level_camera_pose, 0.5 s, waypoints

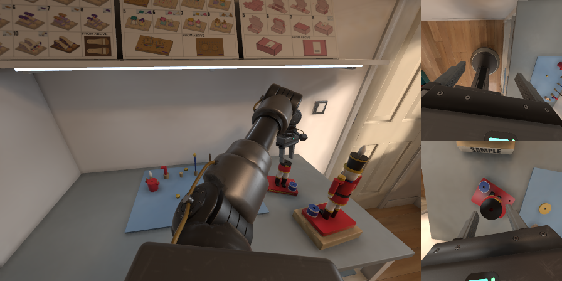R 373 445 659, 9 98 -15, -85 0 -52, 60. L -403 131 -33, 0 100 0, 9 0 100, 110. Base. Head -85 28. Camera 635, 0 47 88, 100 0 0
R593611415509598485415500448060 L399533242500600500509500600110 B500500500 E500500

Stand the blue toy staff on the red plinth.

R568610423510599490427501432048
